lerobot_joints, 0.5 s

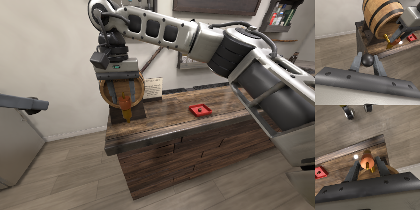R joints 111 11 -86 76 -72 102 -107, 449 -7 179, 1 0 -100, 9 100 0, 47. L joints 97 71 -58 136 -90 76 39, 391 181 226, 66 -37 -66, -50 -87 -1, 32. Torso joints 426. Base. Head -17 33. Camera 125 -26 350, 80 -24 -54, -29 -96 0
{"right_j1.pos": 111.1, "right_j2.pos": 11.0, "right_j3.pos": -85.8, "right_j4.pos": 76.1, "right_j5.pos": -71.7, "right_j6.pos": 102.4, "right_j7.pos": -106.8, "right_grip.pos": 43, "left_j1.pos": 97.3, "left_j2.pos": 71.3, "left_j3.pos": -57.6, "left_j4.pos": 135.7, "left_j5.pos": -89.9, "left_j6.pos": 76.3, "left_j7.pos": 38.9, "left_grip.pos": 29, "t1.pos": 426.4, "forward.pos": 0.0, "left.pos": 0.0, "turn_left.pos": 0.0, "pan.pos": -16.7, "tilt.pos": 32.9}

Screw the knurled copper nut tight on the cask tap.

{"right_j1.pos": 110.3, "right_j2.pos": 11.0, "right_j3.pos": -84.7, "right_j4.pos": 76.1, "right_j5.pos": -72.5, "right_j6.pos": 103.0, "right_j7.pos": -117.4, "right_grip.pos": 7, "left_j1.pos": 97.2, "left_j2.pos": 71.3, "left_j3.pos": -57.6, "left_j4.pos": 135.7, "left_j5.pos": -89.9, "left_j6.pos": 76.3, "left_j7.pos": 38.9, "left_grip.pos": 21, "t1.pos": 426.4, "forward.pos": 0.0, "left.pos": 0.0, "turn_left.pos": 0.0, "pan.pos": -16.6, "tilt.pos": 32.9}
